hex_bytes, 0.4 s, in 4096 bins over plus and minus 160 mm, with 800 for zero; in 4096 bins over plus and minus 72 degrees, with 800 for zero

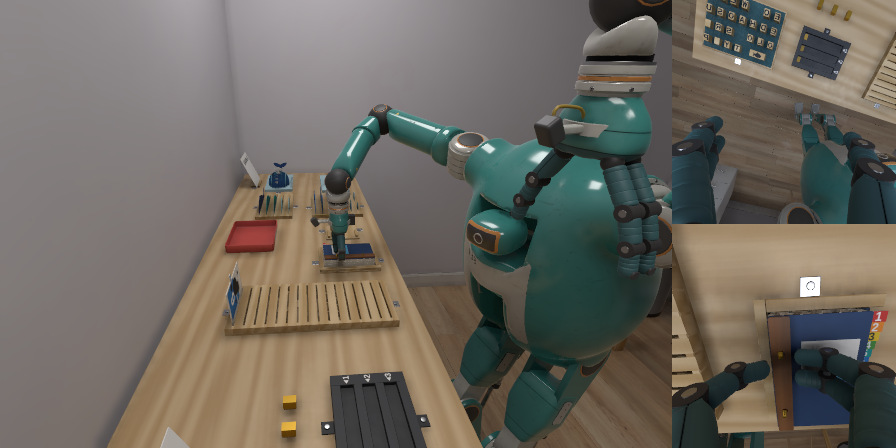R 15 537 995, 4 100 1, -9 -1 100, 23, tips 0 -22 130, 12 18 131, -12 18 131. L 266 174 381, 0 100 0, -34 0 94, 126, tips 0 75 145, 12 -74 147, -12 -74 147. Base. Camera 580, 0 40 92, 100 0 0

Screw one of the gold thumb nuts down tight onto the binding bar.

7F7A6B7027FA802716C02800814800800800800800800800800800800800800800000800800800800800800800800800800800800
